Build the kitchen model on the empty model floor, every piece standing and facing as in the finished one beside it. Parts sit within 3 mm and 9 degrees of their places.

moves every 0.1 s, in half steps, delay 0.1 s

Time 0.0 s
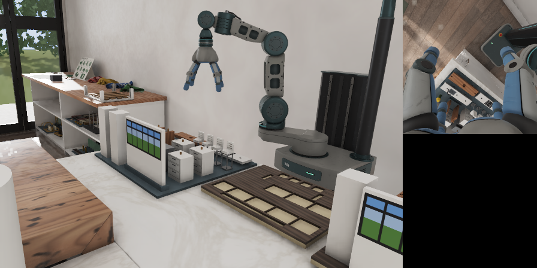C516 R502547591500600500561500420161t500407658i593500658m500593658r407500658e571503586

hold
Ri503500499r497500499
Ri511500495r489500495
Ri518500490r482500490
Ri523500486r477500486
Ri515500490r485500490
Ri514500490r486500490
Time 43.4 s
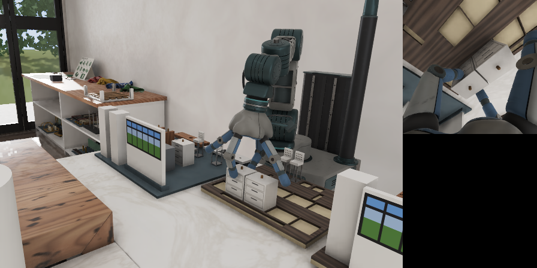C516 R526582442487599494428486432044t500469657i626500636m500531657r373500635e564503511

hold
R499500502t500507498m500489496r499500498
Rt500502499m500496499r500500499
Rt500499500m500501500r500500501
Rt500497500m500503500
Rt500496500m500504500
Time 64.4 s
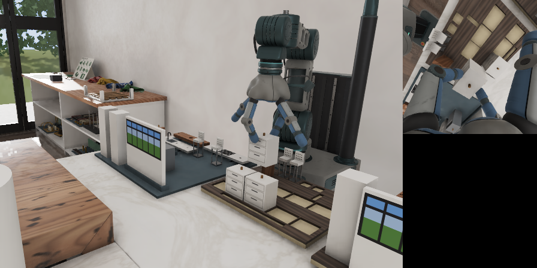C516 R541560449500600500415500447043t500468657i625500637m500531658r374500635e576503512

R517478397
R514484400
R513502412
R511524429
R504542456499500502500
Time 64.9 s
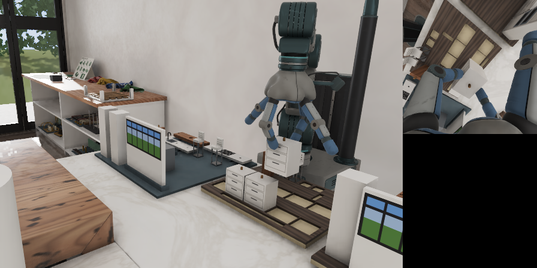C516 R546556423500600500415500447043t500468657i625500637m500531658r374500635e571508489

R501550478e503510482
R500548493e505514482
R503544500e506524475
R500542503500500500500
R499546504
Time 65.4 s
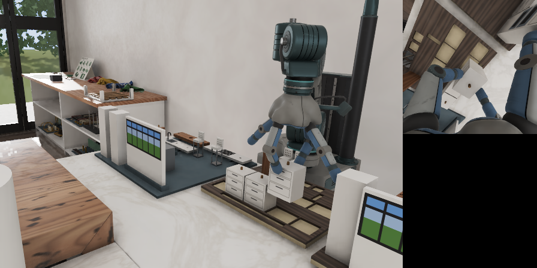C516 R547568416499600500415499447043t500468657i625500637m500531658r374500635e571513480

R498544503
R498536503
R498524503
hold
hold
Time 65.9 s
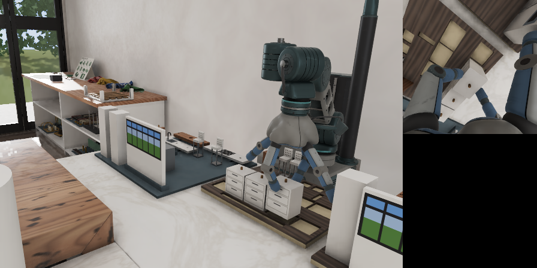C516 R547578417499600500415499447043t500468657i625500637m500531658r374500635e573522475

hold
hold
R500500500500498500500
R500502500
R500506500500498500500
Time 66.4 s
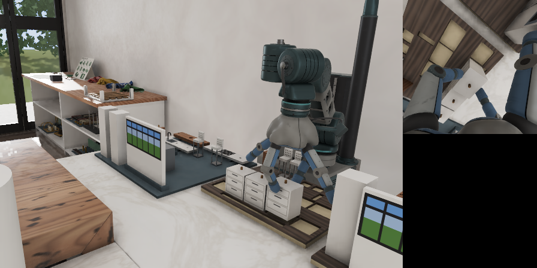C516 R547578417499600501415499447043t500468657i625500637m500531658r374500635e573522475

R500510500
R500510500
R499506502
R499504502
R500504500
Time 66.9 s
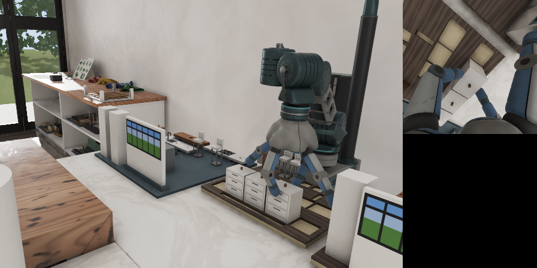C516 R547580417499600500416499446043t500468657i625500637m500531658r374500635e573525475

hold
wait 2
R499500502t500505498i501500499m500492497
Rt500501500i501500500m500501500
R500500500t500498500m500502500
Rt500496500m500504500
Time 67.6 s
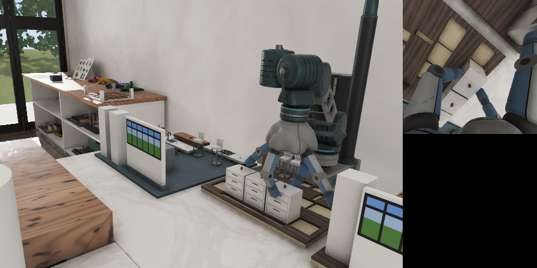C516 R547581417499600500416499446046t500468657i626500636m500532658r374500635e573525474

Rt500496500i499500501
hold
Rt500499500m500502500r501500501
Ri499500501r502500502
R500496500
R499488502
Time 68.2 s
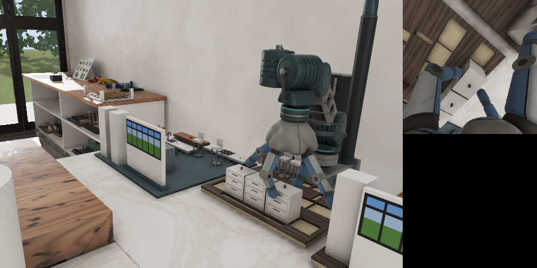C516 R547581417499600501416499446054t500464657i625500637m500536658r375500636e573525474

R499478502r501500501
R502470501
R500472500
R500478500
R500488500
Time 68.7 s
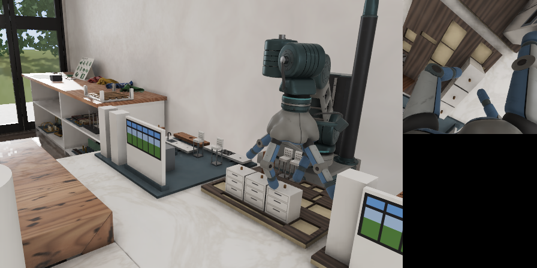C516 R547575417499600501416499446054t500464657i624500638m500536658r376500638e573520476

R500494500
hold
hold
R498482503500498500500t500505500m500494500
R493466510500496500500
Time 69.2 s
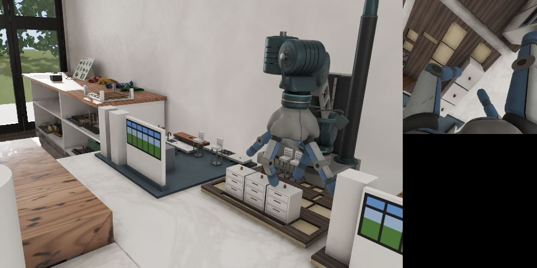C516 R547573417499600501416499446054t500464657i624500638m500536658r376500638e572518477

R484460526504492498500t500505500m500494500
R477464540508486496500t500505500m500495500
R470472557510480492500t500503499i499500501m500494498r501500501
R468486570511474491500t500501500m500497499r500500501e493480544
R466496576510468490500t500501500i499500500m500499500e486486541
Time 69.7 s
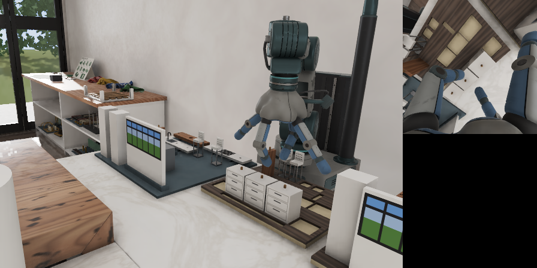C516 R541565427502600506423505436037t500472657i624500638m500528657r376500638e569509487

R460500577506464492500i500500499m500501501
R460502577500462493500i501500499
R464502575499462494500
R466502572499462494500
R463502570499462494500e465492561
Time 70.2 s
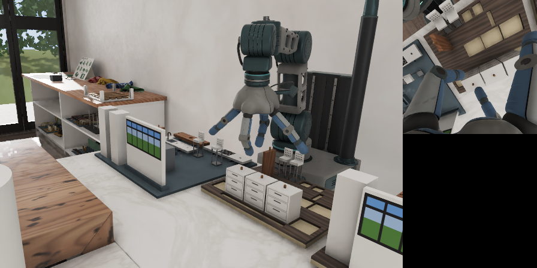C516 R533565445505599510446511417037t500472657i624500638m500528658r376500638e566505501

R463504569496462495500e458494563
R466506569496464495500e458496563
R466508569497464493500e461496563
R467510567497462493500e462498561
R466508566497462493500e465498561
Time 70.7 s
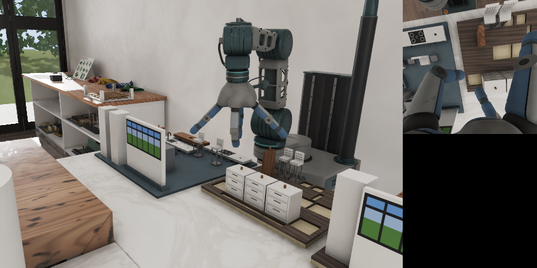C516 R523566465507599509482510402037t500472657i624500638m500528658r376500638e556503518

R466508566496464495500e469500561
R467506567496464495500e473500562
R466506569496464495500e477500560
R466506569495464494500e478498558
R465506571495462494500e480500559
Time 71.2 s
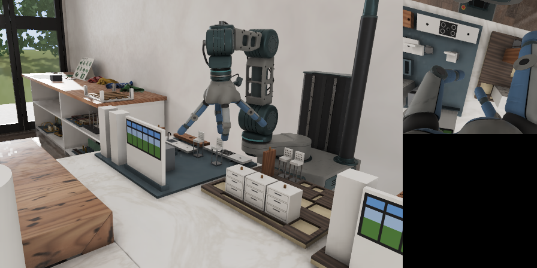C516 R515567481508599508514507401037t500472657i624500638m500528658r376500638e548503534

R463504574495462497500
R463504577494464498500
R464504575492466501500
R466504572491470506500
R469504569492472511500
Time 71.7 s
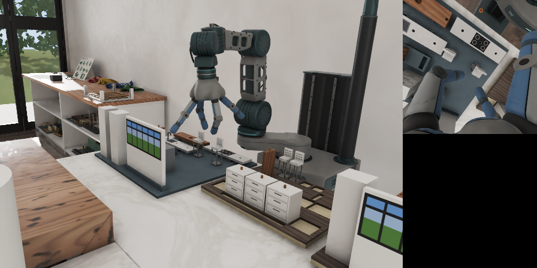C516 R504569503508600504548500412037t500472657i624500638m500528658r376500638e544503552

R471504565492474514500
R473508559495478511500
R477514543498486506500
R485518524500492503500
R496512509
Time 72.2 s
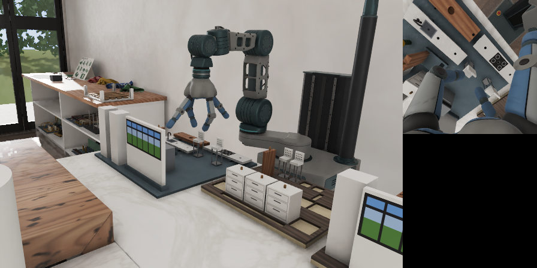C516 R497572517500600500564500423037t500472657i624500638m500528658r376500638e550503566

hold
R500500500
hold
R500502500
R500512500
R500526500498500499500
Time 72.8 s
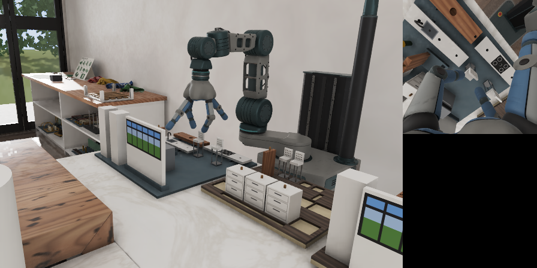C516 R497573518499600500564501423037t500472657i624500638m500528658r376500638e550503567

R500540500
R500546500
R500538500
R500526500
R500514500
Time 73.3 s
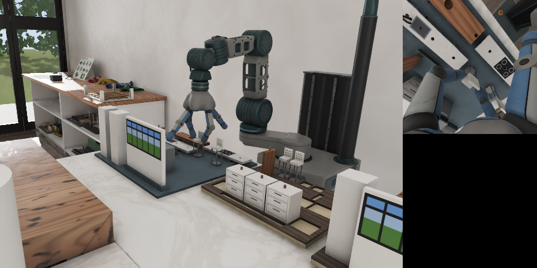C516 R497582518500600500564500423037t500472657i624500638m500528658r376500638e549503566

hold
hold
hold
Rt500504501m500494500
hold
Rt500505500m500494500
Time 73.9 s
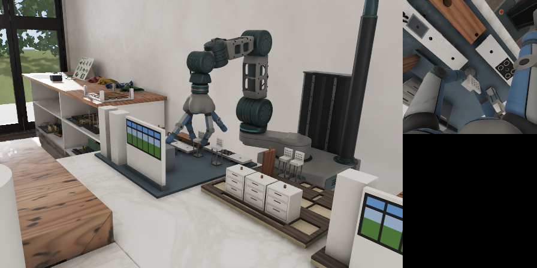C516 R497584518500600500564500423035t500473657i624500638m500527658r376500638e549503566

Rt500506500m500494500
Rt500506500m500494500
Rt500502499m500496498
Rt500505497i496500503m500490495r502500502
Rt500509495i493500506m500485492r505500505
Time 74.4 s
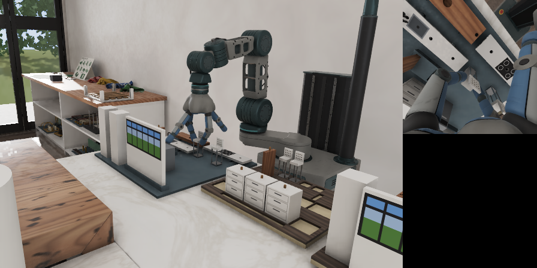C516 R497584518500600500564500423025t500478658i624500638m500522658r376500638e549503566

R500490500t500510495m500484492r507500506
R503474500t500511495i493500505m500484492r507500506
R508452489i493500505r507500506
R517430475i493500505r507500505
R523424453i493500505r506500504
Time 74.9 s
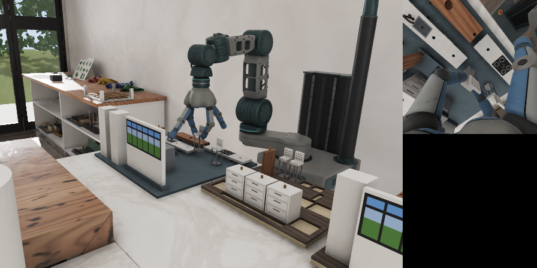C516 R498577516500600499564500423023t500479657i614500646m500521658r385500646e550503566

R529434428i493500505r505500503
R531452407i493500504r506500504
R529468396i493500504r507500504
R532480395i492500504r507500504
R543490401
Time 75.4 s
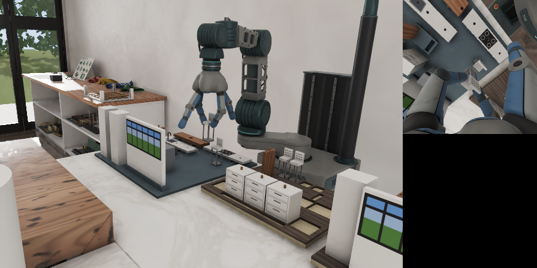C516 R506563495500600500564500423023t500479657i604500652m500521658r395500652e547503556

R559498409i494500503r504500502
R572504416
R579508423r503500502
R583514427
R589520433
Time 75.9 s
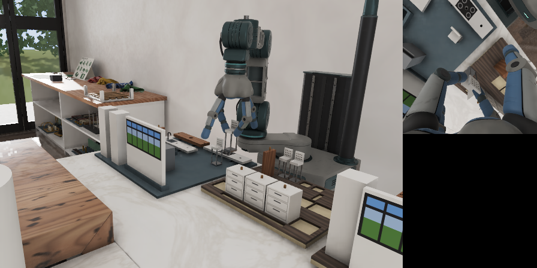C516 R523563472500600500564500423023t500479657i598500655m500521658r400500655e546503541

R591522437r500500499
R594522444
R596520448
R599520460r502500501
R604520473
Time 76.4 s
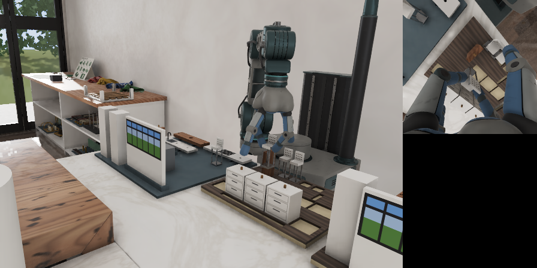C516 R548569456499600500564500423023t500479657i598500656m500521658r400500654e550504530

R605522486
R603522492
R592526494e517510480
R576528493
R552528495
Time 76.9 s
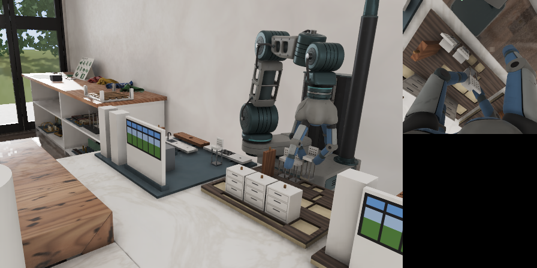C516 R574575453499600500564501423023t500479657i598500656m500521658r402500656e555504523

R529526494
R512520496
R503508500
R500502500
hold
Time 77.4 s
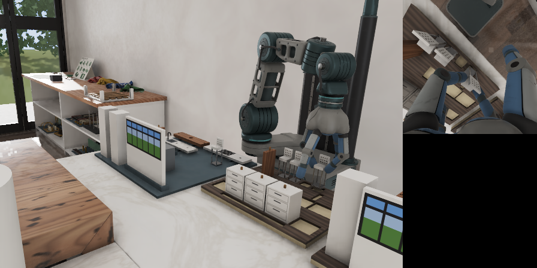C516 R580580452500600500564500423023t500479657i598500656m500521658r402500656e558506520

hold
hold
R500502500500498500500
R502504501
R500508503
R499510502
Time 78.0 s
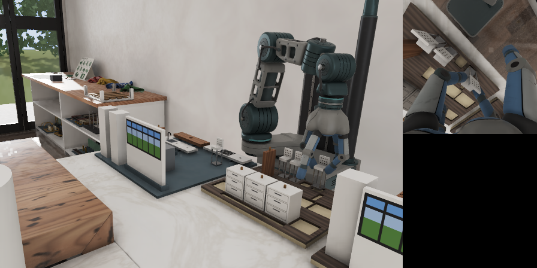C516 R581581452500600500565500424023t500479657i598500656m500521658r402500656e558506520

R500510500
R500508500
R500506500
R500504500
hold
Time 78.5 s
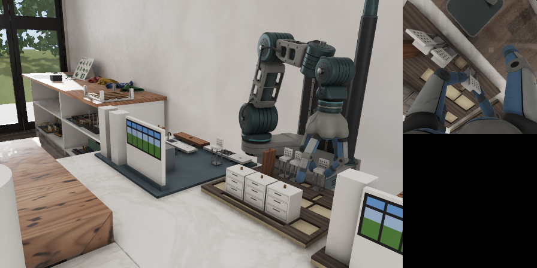C516 R580583452500600500565500424023t500479657i598500656m500521658r402500656e558506520

hold
Rt500508497m500487494
Rt500503499m500496498
Rt500499500m500501500
Rt500497500m500503500
R500502500t500495500m500505500
Rt500494500i512500493m500507500r487500493
Rt500496500i515500492m500505500r485500491
Ri519500488r482500488
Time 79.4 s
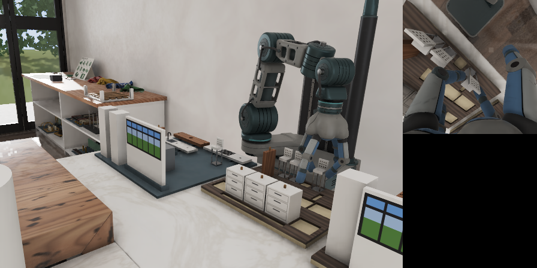C516 R580583452500600500565500424033t500474658i599500655m500526658r400500655e558506520

Ri516500489r486500490
Ri512500491r489500492
Ri508500494r493500494
Rr495500496
Ri502500498
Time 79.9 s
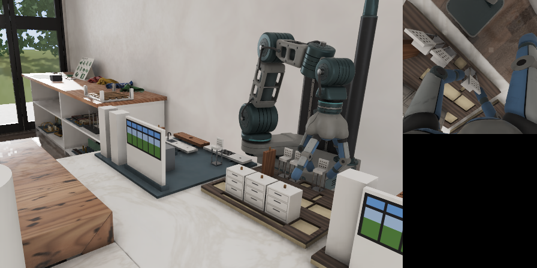C516 R580583452500600500565500424038t500472658i621500641m500528658r380500641e558506520

R498496499t500495500m500505500
R494484501500502500500t500490500m500510500
R487468505500506500500m500509500
R461456510500514500500
R436452514500524500500
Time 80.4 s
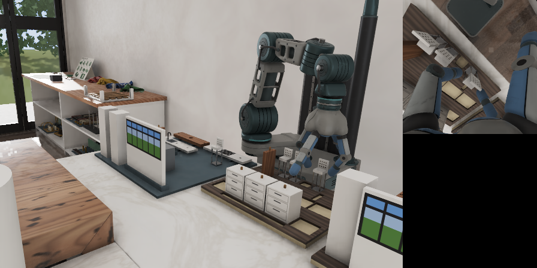C516 R580581452500600500564500423050t500465658i624500638m500534658r376500638e557505521

R425460520500532500500
R426468526500536500500
R434474532500538500500
R439478538502538501500
R446480542502536501500
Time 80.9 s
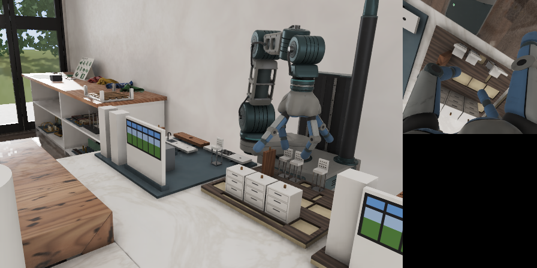C516 R561570458500600499539499408057t500462658i624500638m500538658r376500638e552504530

R451482546500536500500
R457482548500538500500
R461484551500538500500
R468486553502536501500
R471486555503536500500
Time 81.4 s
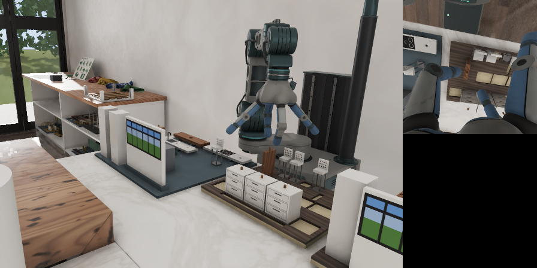C516 R550566469500600499509499400057t500462658i624500638m500538658r376500638e549503543

R472488554500536500500
R472490554500538500500
R471494555500538500500
R471498555501536498500
R470504557501536498500
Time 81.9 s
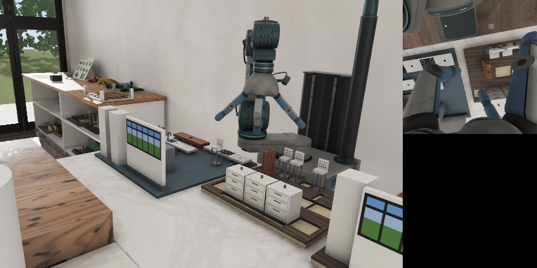C516 R541562485500600499471499404057t500462658i624500638m500538658r376500638e550503557

R468510559500538500500
R469516561500538500500
R471522565502536501500
R469534569503536500500
R468546570500536500500
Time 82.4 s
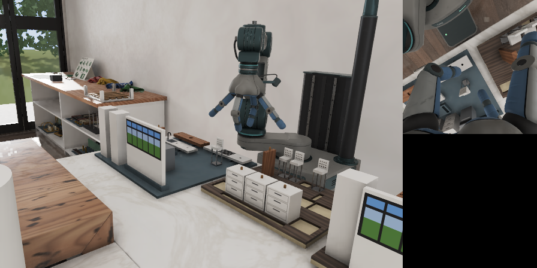C516 R533566501500600499441499419057t500462658i624500638m500538658r376500638e553504571

R467562565502532501500
R466570555503526502500
R472570536505518503500
R479564522505512503500
R490548510
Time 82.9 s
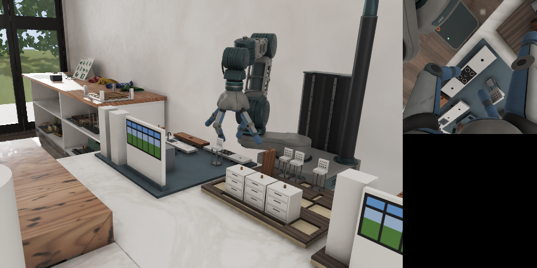C516 R524582516499600502422500438057t500462658i624500638m500538658r376500638e558505578

R498532503
R500516500499500502500
hold
hold
hold
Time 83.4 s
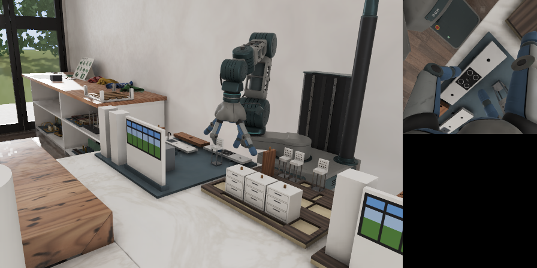C516 R523590518498600503420500440057t500462658i624500638m500538658r376500638e558505577

R501506498
R501516498
R500524500
R500526500
R500520500
R500514500
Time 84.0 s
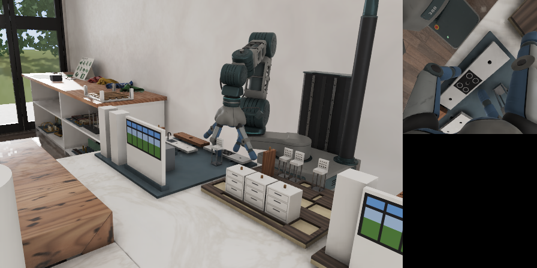C516 R523593518498600503420500440057t500462658i624500638m500538658r376500638e557504575

R500508500
hold
hold
hold
Rt500506500m500494500
hold
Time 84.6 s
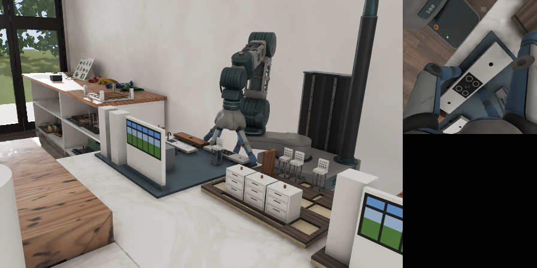C516 R523596518498600503420500440057t500462658i624500638m500538658r376500638e557504575

Rt500506500m500494500
Rt500506500m500494500
Rt500501500m500494500
Rt500507497i499500501m500488496r501500501
Rt500514493i496500504m500477489r504500504
Rt500521490i493500506m500470484r507500506
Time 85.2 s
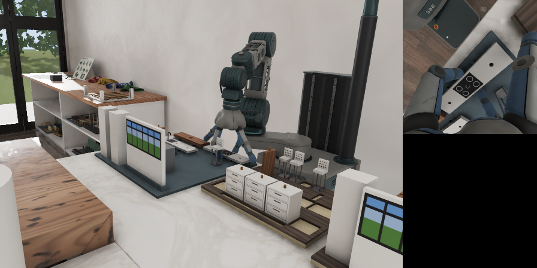C516 R523596518498600502420500440044t500468658i624500638m500531658r376500638e557504575

Ri493500506r507500506
Ri493500506m500470484r507500506
Ri493500505r507500505
Ri493500505m500469484r507500505
hold
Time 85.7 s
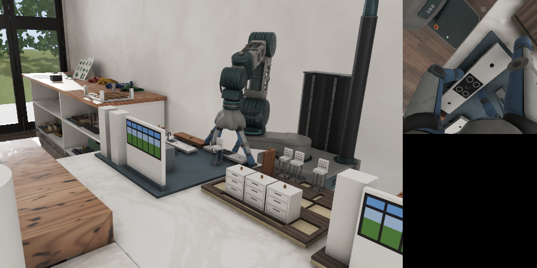C516 R523596518498600503420500440042t500470656i616500645m500530658r384500645e557504575

Rt500518493i505500496r495500496
Ri506500496r495500496
Rr494500496
Ri505500496m500470484r494500495
Ri504500497r494500495
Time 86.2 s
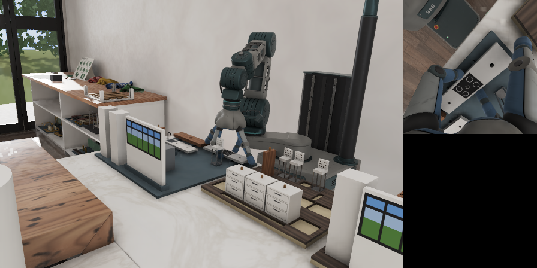C516 R523596518498600503420500440042t500470657i616500645m500530658r384500645e557504575

Ri504500497
Ri504500497r496500497
hold
hold
hold
R499484502
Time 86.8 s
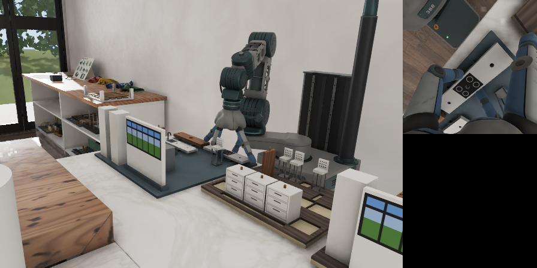C516 R523596518498600503420500440042t500469657i622500640m500530657r378500640e557504575

R498464503
R498440503e503500520
R498424499
R503414482
R509414460
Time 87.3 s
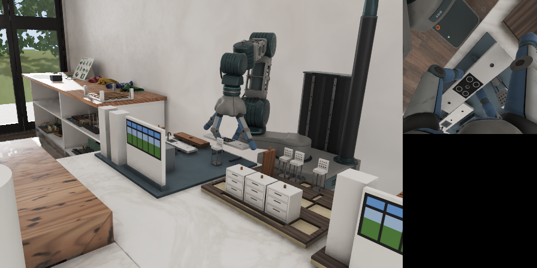C516 R523585518498600502420499440042t500469657i622500640m500530657r377500639e558504578

R517432434
R526454415
R530474401
R532488395
R526496394
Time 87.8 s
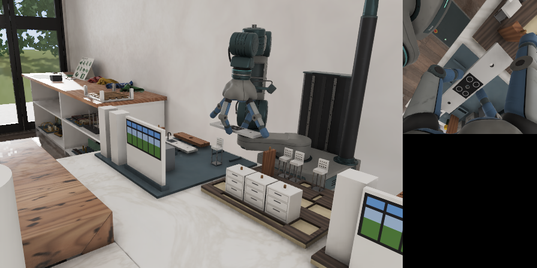C516 R528569498498600503420500440042t500469657i622500640m500530657r377500639e552503567

R521500395
R514504393
R509506394
R506510394
R506510394
